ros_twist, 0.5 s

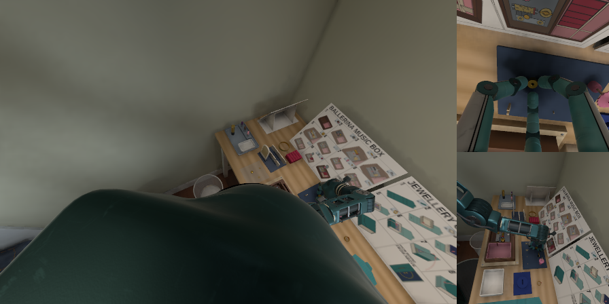R 464 -316 805, -1 0 -100, -85 -53 1, 20, tips 0 -18 152, 16 9 152, -16 9 152. Base. Camera 88 30 1607, 43 22 -88, 45 -89 0

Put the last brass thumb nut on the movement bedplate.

twist: {linear: {x: 0.001, y: 0.000, z: -0.004}, angular: {x: 0.00, y: 0.00, z: 0.00}}
gripper: {position: 0.015}
thumb: {thumb_x: 0.000, thumb_y: 0.006, thumb_z: 0.000}
index: {index_x: -0.006, index_y: -0.004, index_z: 0.000}
middle: {middle_x: 0.007, middle_y: -0.003, middle_z: 0.000}
cmd_vel: {linear: {x: 0.000, y: 0.000}, angular: {z: 0.000}}
